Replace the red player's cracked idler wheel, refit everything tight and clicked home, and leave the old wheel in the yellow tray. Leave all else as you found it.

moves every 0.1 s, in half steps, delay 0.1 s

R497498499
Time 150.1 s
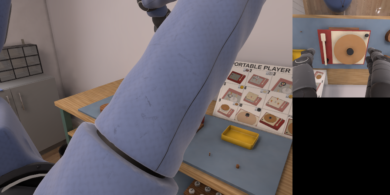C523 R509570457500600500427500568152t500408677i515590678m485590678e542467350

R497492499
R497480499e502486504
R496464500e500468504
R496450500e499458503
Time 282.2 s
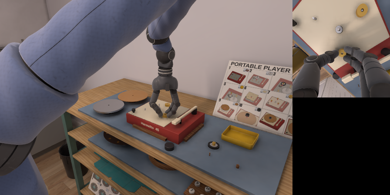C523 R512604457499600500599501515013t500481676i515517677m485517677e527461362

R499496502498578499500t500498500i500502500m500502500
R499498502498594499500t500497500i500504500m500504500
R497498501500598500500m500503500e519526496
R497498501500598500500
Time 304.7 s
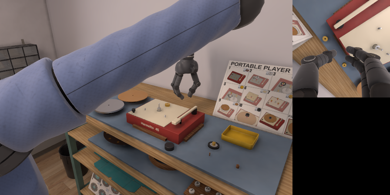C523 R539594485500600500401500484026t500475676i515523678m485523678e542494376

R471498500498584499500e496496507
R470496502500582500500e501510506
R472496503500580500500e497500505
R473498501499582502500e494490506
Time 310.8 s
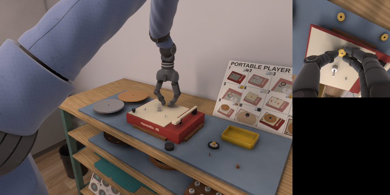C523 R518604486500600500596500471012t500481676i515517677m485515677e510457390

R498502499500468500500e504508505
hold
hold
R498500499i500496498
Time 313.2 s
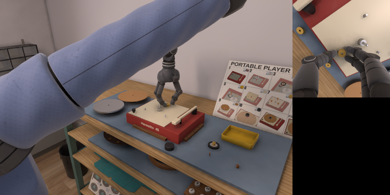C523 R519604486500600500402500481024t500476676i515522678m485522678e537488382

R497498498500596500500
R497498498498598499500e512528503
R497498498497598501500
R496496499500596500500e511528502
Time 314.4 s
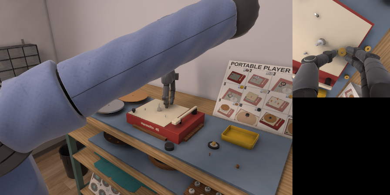C523 R518604486500600500537500593024t500476676i515522678m485522678e542499381

R497498501500538500500e503510502
R497498501
hold
R497496501500500500500
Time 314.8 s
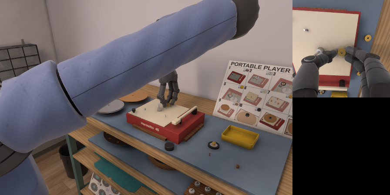C523 R518604486500600500565500576024t500476676i515522678m485522678e543500381

R497496501t500505500i500496500m500496500
R497498501500498500500e496492502
R498500499500496500500e493488503
R497498501500494500500t500501500i500501500m500501500
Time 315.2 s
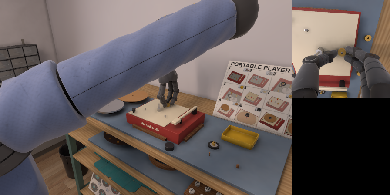C523 R518604486500600500565500576019t500479677i515520678m485520678e542499381

R497500498500488500500t500503499i500499500m500499500
R498498499500478500500t500507498i500497499m500497499
R498498499500458500500t500508496i500495498m500494498
R498498499500430500500t500507497i500495498e494486501
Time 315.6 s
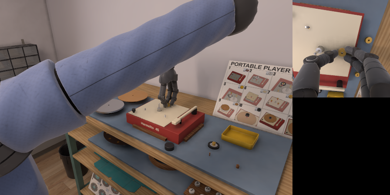C523 R518604486500600500557500582016t500480676i515519678m485518678e542497381

R500498500501410498500t500508497i500494498m500496499
R500496500501404498500e492480502
R500498500500402500500
R499498502500402500500m500496499e488478504
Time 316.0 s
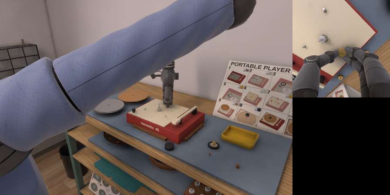C523 R518605486500600500501500600013t500482676i515519677m485516677e540493381

R497498501502402501500
R497496501500402500500e488478504
R497498501500402500500
R497498501500402500500e484474506
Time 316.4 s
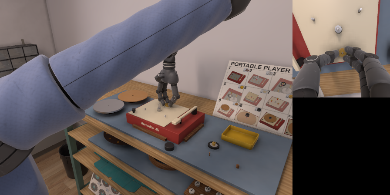C523 R519605486500600500433500575013t500482676i515519677m485516677e537488381

R496498499500402500500
R496498499501402498500
R496498499502400501500e483476508
R496498499500400500500
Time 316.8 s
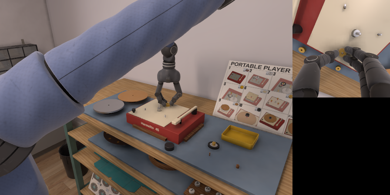C523 R519604487500600500401500510013t500482676i515519677m485516677e534482383

R495498497500398500500
R495498497500398500500e479474510
R497500498500398500500
R495500497500398500500e475470512
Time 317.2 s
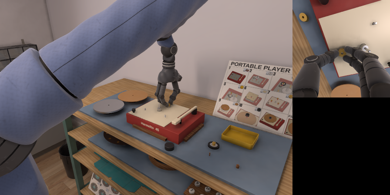C523 R519604487500600500420499439013t500482676i515518677m485516677e529475384

R495498497502398501500
R497500498502396501500
R498500496501398498500e469472513
R498500496501398498500
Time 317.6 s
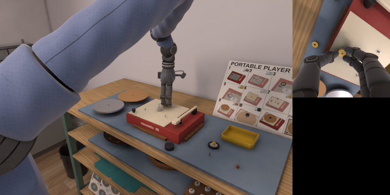C523 R518604487499600500485500401013t500481676i515518677m485515677e523468386

R498500496500398500500
R498500496500398500500e467472516
R498500496500402500500
R498500496500404500500
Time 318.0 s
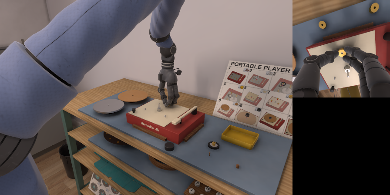C523 R518604487500600500558500418013t500481676i515517677m485515677e515461388

R499500497502406501500e481488511
R499500497503406499500e494498506
R499500497501410498500e503504502
R499500497500440500500
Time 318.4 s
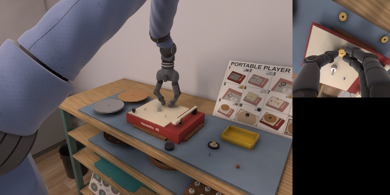C523 R518604486500600500597500476013t500481676i515517677m485515677e510457390

R498500499500478500500
hold
hold
R497498501500500500500
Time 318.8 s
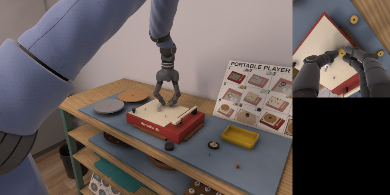C523 R518604486500600500600500503013t500481676i515517677m485515677e510456389

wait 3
R498498499500504500500t500505498i500497499m500498499e511512502
R498498499498512499500t500501500i500499500m500499500e526524498
R499498502498546499500t500499500i500501500m500501500e552550487
R499498502500582500500t500498500i500503500m500503500
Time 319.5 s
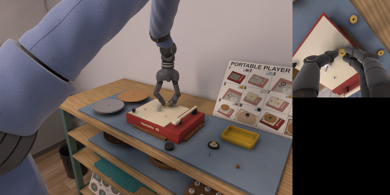C523 R518604486500600500600500499013t500481676i515518677m485515677e513458389

R500498500500598500500t500497500i500503500
R499496502498602499500m500502500
R498498503498602499500i500501500
R498496503498602499500i500499500
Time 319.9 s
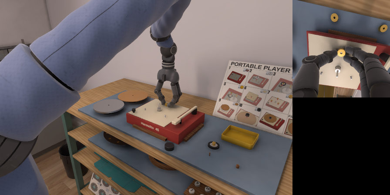C523 R518604486500600500578500437020t500477677i515520677m485518677e522468385

R498498499498602499500i500499500m500502500e526534498
R498498499498602499500i500500501m500503500
R498498499498600499500i500501500
R500496500500602500500e524536497
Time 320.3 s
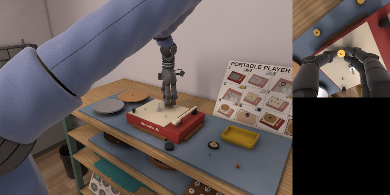C523 R518604487500600500513500401020t500477676i515520677m485519677e528475384

R500498500500600500500
R498496499498602499500
R497498498498602499500t500499500i500501501m500501501e519534501
R498498499500602500500
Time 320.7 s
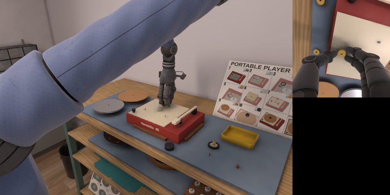C523 R519604487500600500441500419022t500477676i515521677m485521677e533482383

R498498499500600500500i500501501
R498498499498598499500i500501500e516530501
R497498498498598499500
R497496498500598500500e513528499
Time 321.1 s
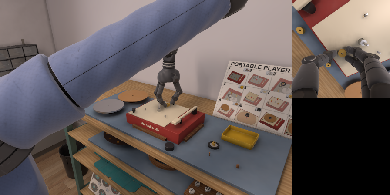C523 R519604486500600500402500481024t500476676i515522678m485522678e537488382

R497496498500596500500
R497498498499596502500
R496498499499596502500e511524502
R496498499498596499500
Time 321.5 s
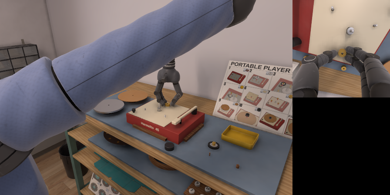C523 R519604486500600500414500552024t500476676i515522678m485522678e540494381

R496496499498598499500
R497498498500598500500
R497498498500596500500e510524499
R496498499500596500500
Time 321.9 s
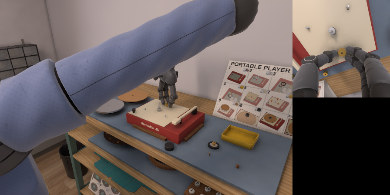C523 R519604486500600500470500595024t500476676i515523678m485522678e542499381

R493496503500596500500e501510506
R496498499498594499500e494492506
R496496499498590499500e495492504
R496496502500566500500
